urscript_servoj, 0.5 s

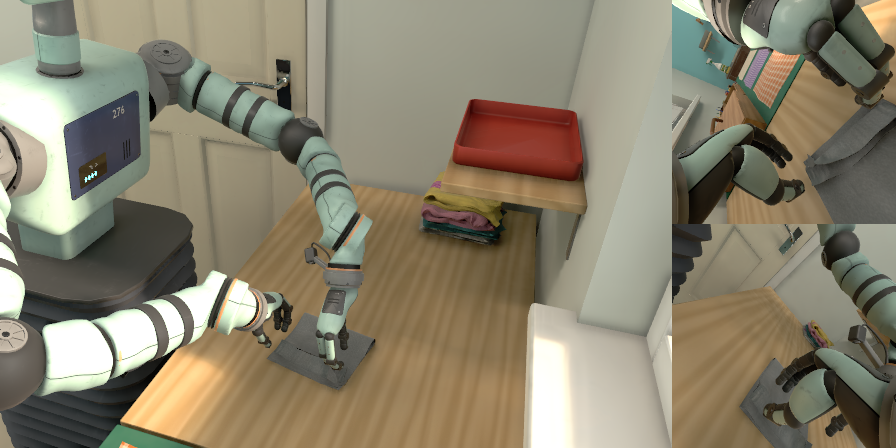R joints 64 57 -78 113 80 -32 -4, 421 -56 62, 10 16 -98, 17 97 17, 26, tips 12 20 105, 18 59 105, 3 59 105. L joints 75 21 -68 69 97 -61 -26, 541 -64 62, 21 8 -97, 7 99 9, 26, tips 12 -20 104, 18 -58 105, 4 -59 105. Torso joints 230. Base. Camera 727 -720 723, -25 82 -52, 95 30 2
servoj([1.1099, 0.9899, -1.3566, 1.9775, 1.3962, -0.5540, -0.0654]) # right
rq_move(173) # right
set_thumb([0.012, 0.020, 0.105]) # right
set_index([0.018, 0.059, 0.105]) # right
set_middle([0.003, 0.059, 0.105]) # right
servoj([1.3037, 0.3710, -1.1824, 1.1991, 1.6865, -1.0648, -0.4512]) # left
rq_move(173) # left
set_thumb([0.012, -0.020, 0.104]) # left
set_index([0.018, -0.058, 0.105]) # left
set_middle([0.004, -0.059, 0.105]) # left
set_torso([0.230])
set_base([0.000, 0.000, 0.0000])

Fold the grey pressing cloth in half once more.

servoj([1.1684, 0.9440, -1.3748, 1.9469, 1.4091, -0.6537, 0.0284]) # right
rq_move(166) # right
set_thumb([0.013, 0.019, 0.105]) # right
set_index([0.018, 0.060, 0.105]) # right
set_middle([0.003, 0.060, 0.105]) # right
servoj([1.2753, 0.3964, -1.1501, 1.1958, 1.7456, -1.0746, -0.5337]) # left
rq_move(177) # left
set_middle([0.004, -0.058, 0.105]) # left
